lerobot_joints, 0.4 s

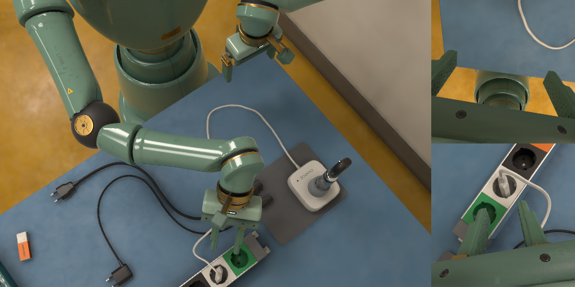R joints 85 12 -67 65 63 -117 121, 720 -177 92, 50 -43 -75, -65 -76 1, 36. L joints 100 29 -80 122 135 -123 135, 404 85 125, 0 0 -100, 0 -100 0, 110. Torso joints 224. Camera 764 -235 918, -28 18 -94, 52 85 1
{"right_j1.pos": 85.0, "right_j2.pos": 12.0, "right_j3.pos": -66.6, "right_j4.pos": 64.9, "right_j5.pos": 63.1, "right_j6.pos": -117.3, "right_j7.pos": 121.2, "right_grip.pos": 33, "left_j1.pos": 99.9, "left_j2.pos": 29.3, "left_j3.pos": -80.1, "left_j4.pos": 122.1, "left_j5.pos": 134.5, "left_j6.pos": -122.6, "left_j7.pos": 135.1, "left_grip.pos": 100, "t1.pos": 223.9}

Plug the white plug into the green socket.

{"right_j1.pos": 85.1, "right_j2.pos": 12.2, "right_j3.pos": -67.0, "right_j4.pos": 63.0, "right_j5.pos": 61.6, "right_j6.pos": -113.8, "right_j7.pos": 118.9, "right_grip.pos": 33, "left_j1.pos": 99.8, "left_j2.pos": 29.3, "left_j3.pos": -80.0, "left_j4.pos": 122.1, "left_j5.pos": 134.5, "left_j6.pos": -122.6, "left_j7.pos": 135.0, "left_grip.pos": 100, "t1.pos": 223.9}
